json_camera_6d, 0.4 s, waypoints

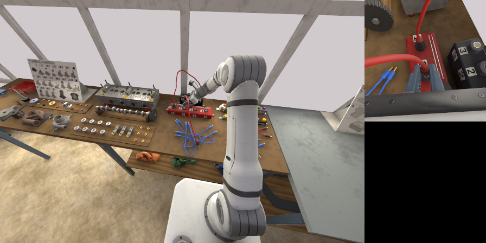R 19 -130 863, -64 33 69, 30 -73 62, 15. Base. Head 10 50. Camera 672, 0 -64 -77
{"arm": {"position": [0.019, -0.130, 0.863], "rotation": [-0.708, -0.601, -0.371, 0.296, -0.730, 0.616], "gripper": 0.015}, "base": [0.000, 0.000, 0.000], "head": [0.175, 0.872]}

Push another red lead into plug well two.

{"arm": {"position": [0.018, -0.128, 0.864], "rotation": [-0.708, -0.602, -0.369, 0.297, -0.728, 0.618], "gripper": 0.000}, "base": [0.000, 0.000, -0.001], "head": [0.173, 0.872]}
